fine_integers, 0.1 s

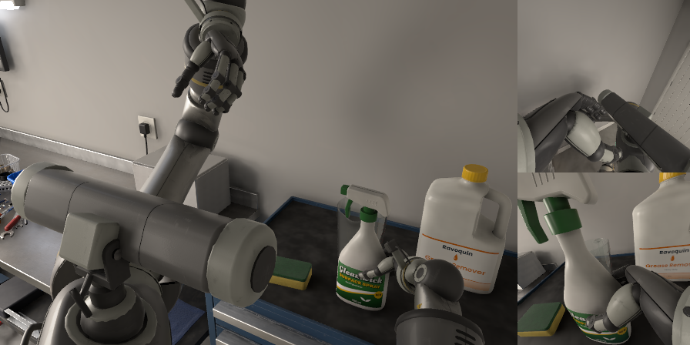R 614 217 95, -52 61 -61, 77 64 -2, 55, tips 14 10 105, 18 77 106, 3 78 105, -11 77 102, -23 74 92. L 282 167 501, -66 -36 -66, -48 88 0, 55, tips 12 -6 104, 18 -73 105, 3 -73 105, -11 -73 102, -22 -72 92. Camera 238 -396 643, 21 88 -43, 97 -24 -3
61378,21695,9520,-9700,-20421,-4588,5513,1357,960,10462,1750,7700,10622,300,7766,10514,-1050,7737,10199,-2286,7393,9204,28218,16688,50081,5709,-22318,2618,5506,1243,-551,10421,1763,-7340,10509,326,-7293,10540,-1092,-7335,10223,-2242,-7231,9243

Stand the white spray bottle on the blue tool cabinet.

62828,19974,11304,-9709,-20424,-4600,6843,1265,54,10407,1751,8412,10573,300,8623,10514,-1051,8451,10200,-2290,8070,8946,28186,16663,50113,5709,-22326,2617,5469,1226,-593,10394,1705,-7370,10493,315,-7231,10511,-1089,-7355,10224,-2325,-7528,9125
